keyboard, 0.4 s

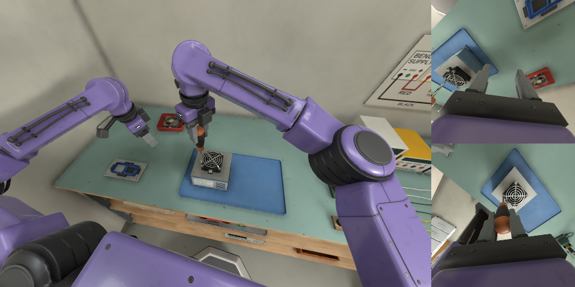R -52 348 327, -1 100 0, 72 1 69, 29. L -248 430 390, 16 98 13, -63 0 77, 56. Base. Head 16 50. Camera 643, 0 77 64, 100 0 0

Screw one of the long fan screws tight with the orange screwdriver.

R> e51 x10
